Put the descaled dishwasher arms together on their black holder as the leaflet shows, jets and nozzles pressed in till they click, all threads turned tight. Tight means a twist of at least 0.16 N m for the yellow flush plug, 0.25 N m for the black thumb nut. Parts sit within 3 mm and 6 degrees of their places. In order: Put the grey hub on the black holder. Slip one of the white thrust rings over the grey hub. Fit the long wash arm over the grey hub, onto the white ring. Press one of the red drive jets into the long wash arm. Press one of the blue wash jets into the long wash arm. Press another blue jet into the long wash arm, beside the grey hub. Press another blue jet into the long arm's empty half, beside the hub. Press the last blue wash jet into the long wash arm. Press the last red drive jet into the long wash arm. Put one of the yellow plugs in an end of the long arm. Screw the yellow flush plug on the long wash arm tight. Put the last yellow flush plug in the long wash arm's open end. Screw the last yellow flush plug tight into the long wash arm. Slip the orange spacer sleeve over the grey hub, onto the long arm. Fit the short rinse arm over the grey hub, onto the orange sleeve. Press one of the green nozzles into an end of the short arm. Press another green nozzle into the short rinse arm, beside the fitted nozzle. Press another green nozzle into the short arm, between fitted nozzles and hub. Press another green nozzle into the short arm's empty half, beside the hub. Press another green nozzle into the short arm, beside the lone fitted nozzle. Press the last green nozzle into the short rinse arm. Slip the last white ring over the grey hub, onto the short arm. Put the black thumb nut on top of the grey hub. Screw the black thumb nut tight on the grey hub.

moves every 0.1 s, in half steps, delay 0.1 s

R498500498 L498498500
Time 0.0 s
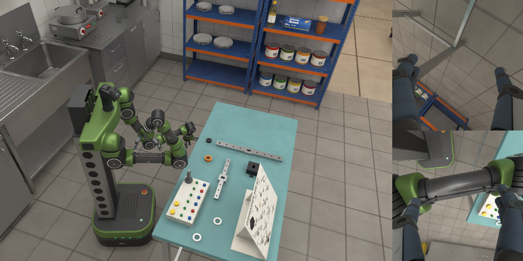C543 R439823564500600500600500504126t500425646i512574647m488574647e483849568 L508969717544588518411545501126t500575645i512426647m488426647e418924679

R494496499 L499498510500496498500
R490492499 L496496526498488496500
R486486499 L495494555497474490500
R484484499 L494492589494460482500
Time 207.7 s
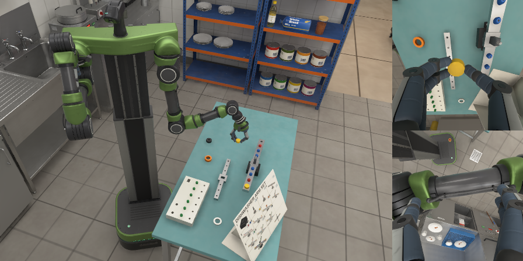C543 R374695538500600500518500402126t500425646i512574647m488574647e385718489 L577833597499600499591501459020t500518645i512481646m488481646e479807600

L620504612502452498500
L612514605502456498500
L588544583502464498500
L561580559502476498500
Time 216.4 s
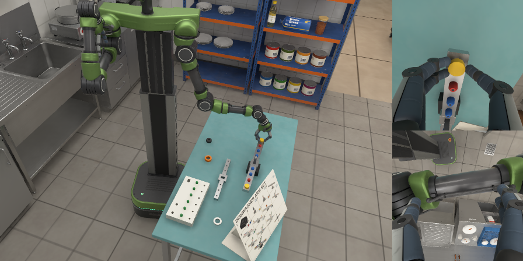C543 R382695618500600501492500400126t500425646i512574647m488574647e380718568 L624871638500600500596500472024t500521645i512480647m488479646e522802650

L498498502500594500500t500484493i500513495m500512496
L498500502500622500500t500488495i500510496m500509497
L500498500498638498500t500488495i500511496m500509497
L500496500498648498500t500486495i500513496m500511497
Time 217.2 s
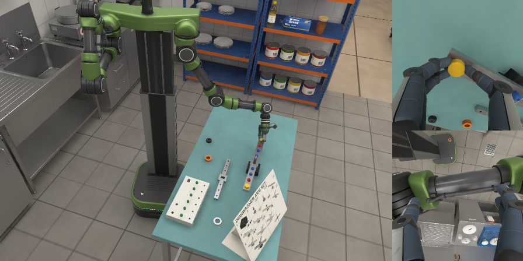C543 R382695618500600501492501400126t500425646i512574647m488574647e380718568 L624872638501600501497501400019t500519644i512482646m488482645e539794654

L496494502498640502500t500486494i500512496m500510496
L496494502498598502500t500496499i500503499m500503499
Lt500501500i500499500m500499500
Lt500502500i500498500m500498500
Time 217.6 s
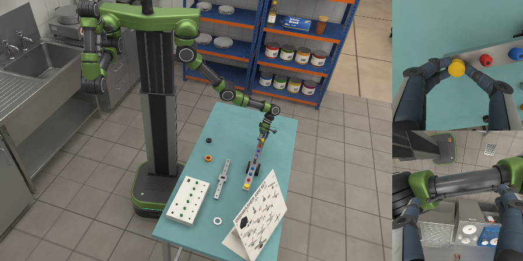C543 R382695618500600501492501400126t500425646i512574647m488574647e380718568 L624872638501600500433500425021t500520644i512482646m488481645e555782652

Lt500503500i500497500m500496500
Lm500497500
Li500498500
Lt500501500i500497500m500498500
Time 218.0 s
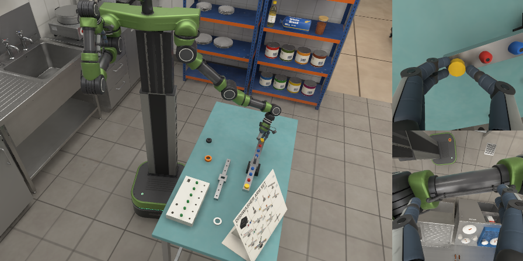C543 R382695618500600500492500400126t500425646i512574647m488574647e379718568 L624872638500600500430500429027t500523644i512479646m488478646e558779652

Lt500502501m500498501
L498498502500472500500t500502501i500497501
L498498502500428500500t500502501
L498498502500386500500m500499500
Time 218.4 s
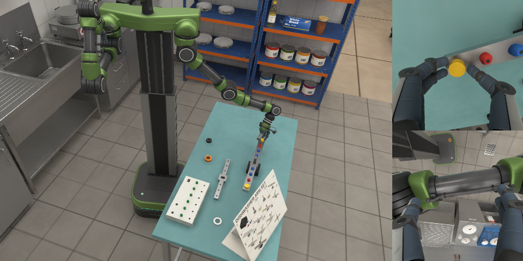C543 R382695618500600501492501400126t500425646i512574647m488574647e380718568 L624872638500600500435500424032t500525645i512476647m488476646e557780652

L496496502500362500500t500501500
L496496502498354498500
L496496500498352498500
L498498500498350498500
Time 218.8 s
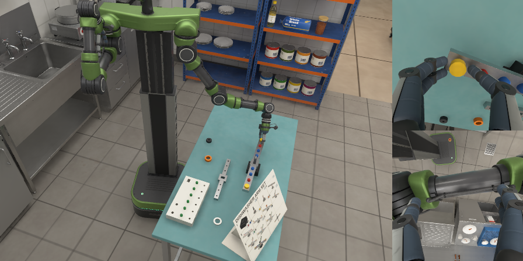C543 R382695618500600500492500400126t500425646i512574647m488574647e379718568 L624872638499600501502501400034t500526645i512475647m488475646e543792654

L500498500498350498500
L500498500500356496500
L500496500500364496500
L502496500500382496500t500495500i500506499m500504500
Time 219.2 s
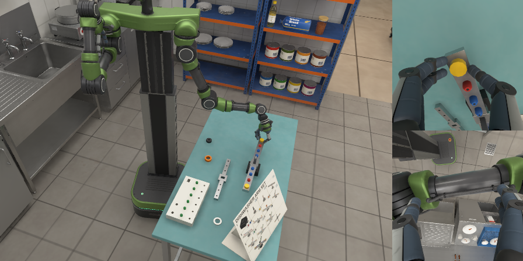C543 R382695618500600501492501400126t500425646i512574647m488574647e380718568 L624872638498600500574502433034t500526645i512475647m488475646e528799652

L502496502500418496500
Li500506500m500504500
L500498502502482498500t500497500m500504500
L498498502502506498500t500494498i500504499m500504499
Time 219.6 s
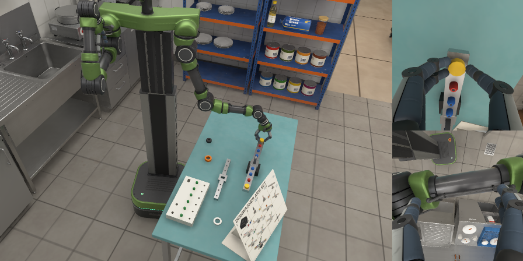C543 R382695618500600501492501400126t500425646i512574647m488574647e380718568 L624872638499600499596500471025t500522645i512480647m488479646e523802650

L498498500500544500500t500487495i500510496m500509497
L496498502500582500500t500486495i500511496m500509497
L498498502500614500500t500487495
L498498502498634498500t500486495i500512496m500510497
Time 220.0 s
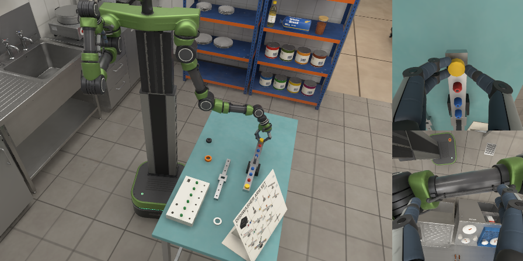C543 R382695618500600500492500400126t500425646i512574647m488574647e380718568 L624872638499600501586501449021t500519644i512481646m488481646e524801651

L500498500498646498500t500485494i500513495m500511496
L500496500496650498500t500483494i500515495m500513496
L502496500496652500500t500481492i500516494m500514495
L500496502496650502500
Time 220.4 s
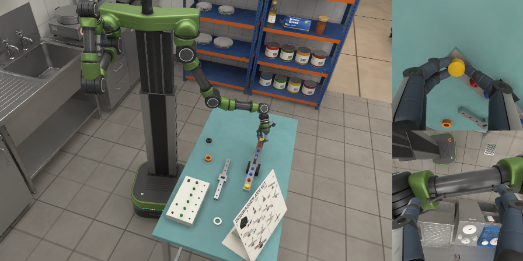C543 R382695618500600501492501400126t500425646i512574647m488574647e380718568 L624872638500600501524501403020t500519644i512482646m488482646e533797653

L498496502498650502500t500482493m500513496
L496494502498648502500t500485494i500513495m500511496
L496494502498614502500t500493498i500506498m500504499
Lt500501500i500499500m500499500
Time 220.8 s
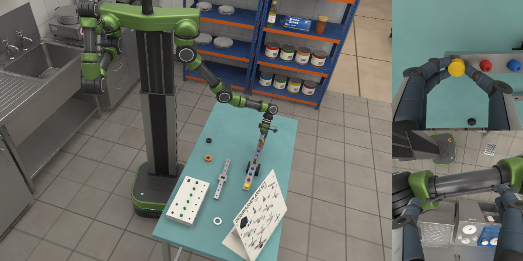C543 R382695618500600501492501400126t500425646i512574647m488574647e380718568 L624872638501600501446501416020t500519644i512482646m488482646e551786653

Lt500502500i500498500m500498500
L494496503500506502500t500503500i500497500m500497500
L496496502500466502500t500503500i500497500m500497500
L498498502500420500500
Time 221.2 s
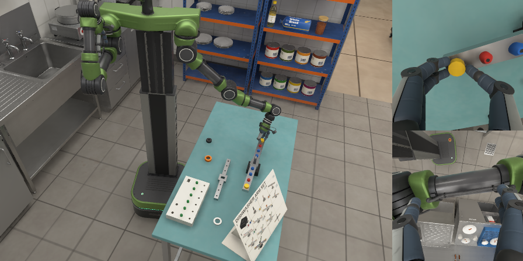C543 R382695618500600500492500400126t500425646i512574647m488574647e379718568 L624872638500600500431500428026t500522645i512479646m488479646e557780652

L498498502500380500500i500497500m500498500
L496498502500360500500t500502500m500498500
L496496502498352500500
L496496500498350498500t500502501m500498501
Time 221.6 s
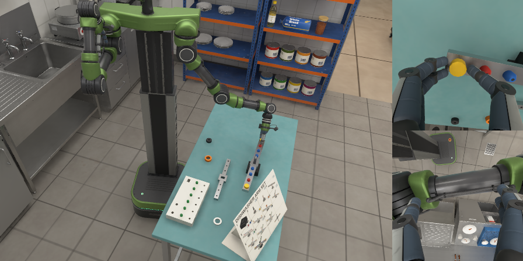C543 R382695618500600501492500400126t500425646i512574647m488574647e380718568 L624872638499600501486501401031t500525645i512476646m488477646e546789654

L498496500498350498500
L498498500500352496500
L500498500500358496500
L500498502500364496500
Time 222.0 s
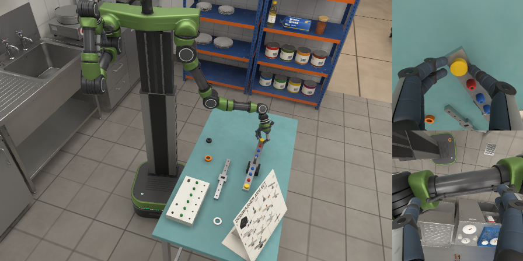C543 R382695618500600501492500400126t500425646i512574647m488574647e380718568 L624872638498600501563502423034t500526646i512475646m488475647e530798653

L502496500500388496500t500495500i500504500m500505500
L502496502500426496500
Lt500494500i500504500m500506500
Lt500498499i500501500m500502499
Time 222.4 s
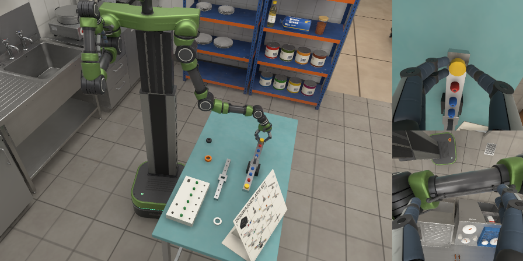C543 R382695618500600501492501400126t500425646i512574647m488574647e380718568 L624872638499600500595501470027t500523646i512478646m488479647e523801650

Lt500490496i500507498m500508497
Lt500487495i500510497m500510497
hold
Lt500485494i500511496m500513496
L498498502500504500500t500486495i500511497m500512496
L498498502500534500500t500487495i500510497
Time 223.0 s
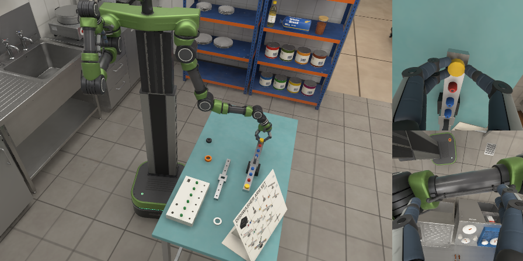C543 R382695618500600500492500400126t500425646i512574647m488574647e380718568 L624872638500600500596500473020t500519644i512481646m488481646e522802650

L498498502500572500500
L498498502500606500500m500511497
L498498502498630498500m500511496
L500498500498642498500t500485495i500512496m500513496
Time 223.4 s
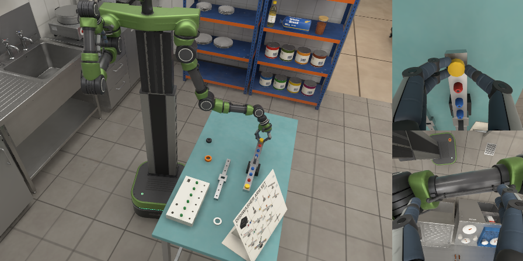C543 R382695618500600501492501400126t500425646i512574647m488574647e380718568 L624872638499600501584502446020t500519644i512481646m488481646e525801651

L500496500496648498500t500483494i500513496m500514495
L500496500496650500500t500483493i500514495m500515495
L500496502496652500500i500513495m500514495
L498496502498652500500t500484494i500512496
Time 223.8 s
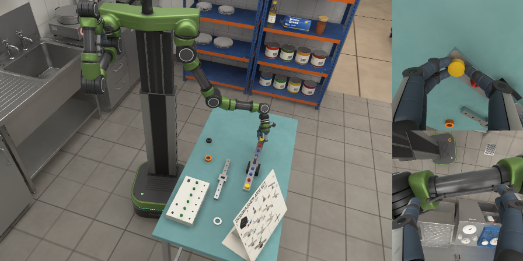C543 R382695618500600501492501400126t500425646i512574647m488574647e380718568 L624872638500600501520501402020t500519644i512482646m488482646e536795653

L498494502498652502500
L496494502498626502500t500492497i500506498m500506498
L496492502498580504500t500500499i500501500m500501500
L494494505t500501500i500499500m500499500
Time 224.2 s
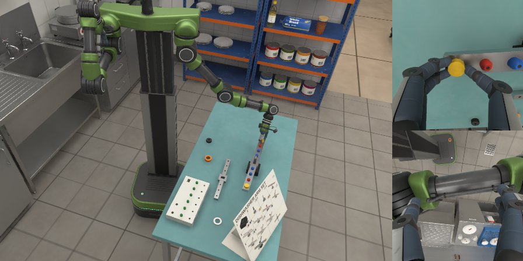C543 R382695618500600501492501400126t500425646i512574647m488574647e380718568 L624872638501600500443501418020t500519644i512482646m488482646e554783652

Lt500502500i500497500m500497500
L496496502500478500500t500503500i500496500m500496500
L496498502500432500500
L496500502500390500500
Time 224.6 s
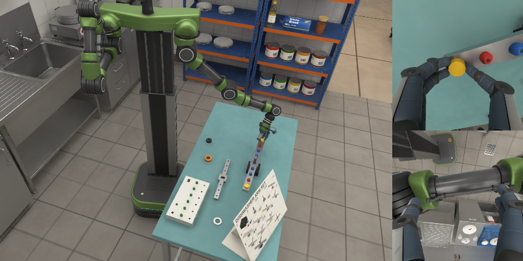C543 R382695618500600500492500400126t500425646i512574647m488574647e379718568 L624872638500600500432500427026t500522645i512479646m488479646e557780652

L498498502500364500500t500502500i500498500m500498500
L498496502498356500500m500498500
L498496500498352498500t500502501i500498500m500498500
L496498500498352498500
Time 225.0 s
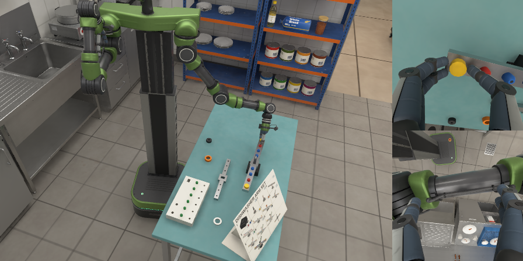C543 R382695618500600501492500400126t500425646i512574647m488574647e380718568 L624872638499600501490501400031t500525645i512476646m488476646e543791654

L498498500500350498500
L498496500500354498500
L500496500500362496500
L502496500499378494500t500495500i500504500m500504500
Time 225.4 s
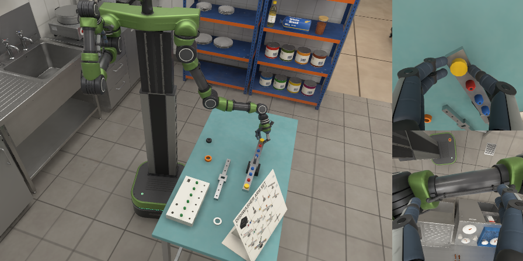C543 R382695618500600501492500400126t500425646i512574647m488574647e380718568 L624872638498600501566502425034t500526646i512475646m488475646e528799652

L502496500499416494500
L502496500500452496500t500495500i500504500m500504500
L500498502t500496500i500504500m500504500
L500498502500502498500t500496499i500502500
